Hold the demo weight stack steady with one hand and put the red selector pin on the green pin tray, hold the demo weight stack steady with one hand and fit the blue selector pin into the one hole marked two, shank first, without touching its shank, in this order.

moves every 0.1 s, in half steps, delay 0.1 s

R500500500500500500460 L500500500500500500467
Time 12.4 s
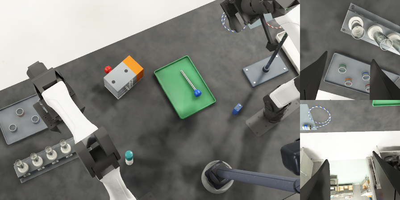C569 R579836442472588538419499441075 L448878371501600500419501441075

R482506496500496502460 L502500520509494495500
R453516491500488504460 L504502551523486489500
R412528480499470508460 L511494582542478481500
R367544469496446514469 L518482607561472475500
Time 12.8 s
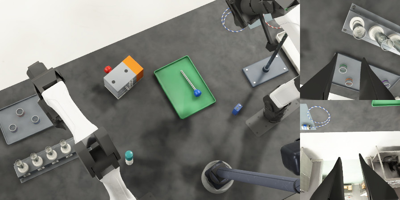C569 R576836440470588536422499438009 L449878373504600504420505440042

R337556462496426518500 L523476623572470470500
R319564460496410520500 L526474628578470466500
R317566462497400524500 L533474624579474462500
R323564464501396528500 L539474617577478460500
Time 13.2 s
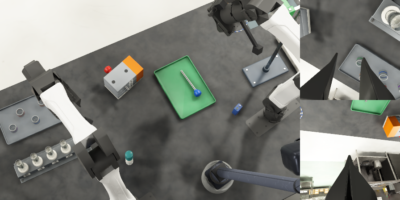C569 R558844434457588522444493417000 L452878386514594530430530435042

R334560470502396532500 L545478620575484456500
R344558475504398535500 L549490622572488452500
R352556478506398539500 L553500623568494447500
R356556478505398543500 L555508621564498445500
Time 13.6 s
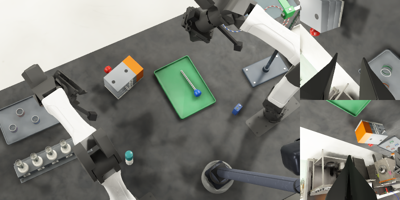C569 R539852431443582500482488402000 L458879399527580554443558442042

R361552481507400547500 L558516615559502444500
R363542481510400553500 L561530607548506445500
R369538487512404558500 L563544589536510450500
R374540492511408562500 L561548569523510458500
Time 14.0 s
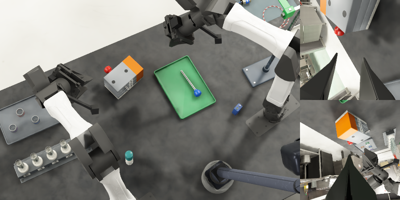C569 R524859429435573478522490403000 L464882411541560569457579457042

R380542495511410564500 L549536548
R384544495509412567500 L533522530510506481500
R514510504495514487500 L491492491497498506500
hold
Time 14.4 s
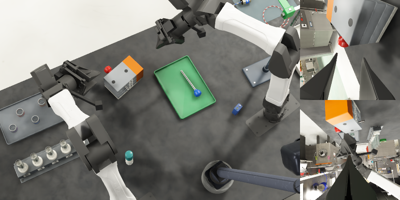C569 R516857428429562467543501410000 L469885417549552571464585462042

R530520505491526475500
hold
hold
R490508479498492498500 L493478505505498509500
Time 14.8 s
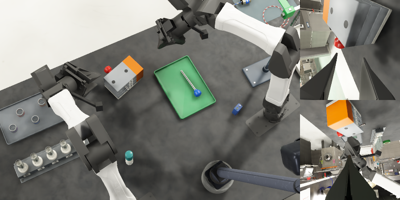C569 R519859429431567471535495406000 L468887414548555569463583459042

R466506458501472508500 L502472516511498509500
R446508440502456516500 L507470525515498512500
R430512424501444524500 L513470532517498512500
R422516427501438530500 L517474532517498510500
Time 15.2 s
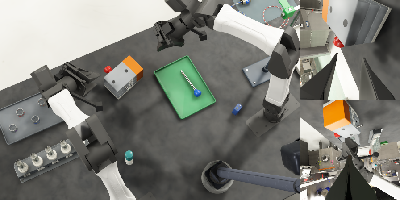C569 R516860424434566464544496410000 L468886416546554570462584461042

R418518443502438536500 L523484529515498508500
R417524471501442542500 L526492523
R416534497499446548500 L522496517508500505500
R419552519497454548500
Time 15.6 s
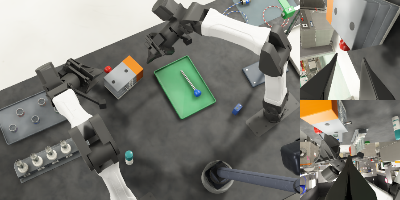C569 R507865418437558449564501423000 L472886419546552572461585464042

R425568538493460546500 L509488511
R436582555491470541500
R446588570490478537500
R458580568491486529500
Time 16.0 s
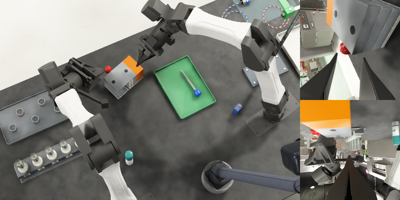C569 R500876422438548437574506433000 L473886419546552572460585465042

R468566557491490523500
R476542540
hold
hold
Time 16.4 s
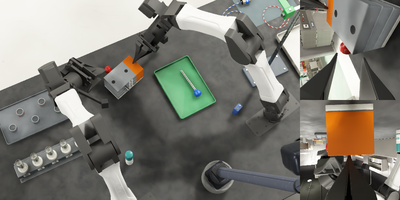C569 R497885429437541434575509434000 L473886419546552572460585465042

hold
hold
hold
R493502505497498506500 L511492509506500499500
R494498503493498507500 L521494514507504495500
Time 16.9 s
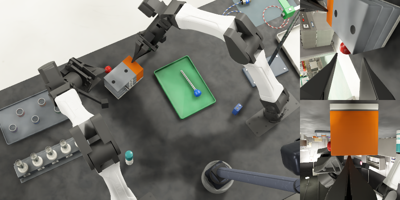C569 R497884429437540433575510435000 L473886419546552572460585465042

R492498501493496509500 L526496517507504493500
R492498501493494511500 L532502520507506493500
R487500507496494516500 L530508523505504494500
R483504510498494516500 L525514525502502496500
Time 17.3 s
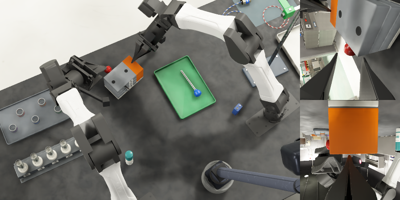C569 R497884428438538432576511436000 L475885422547549573460586468042

R487516509 L521518526502500498500
R493526507497498508500 L517520528
R495524506 L515520528502498500500
R501522506498500500500 L513518528
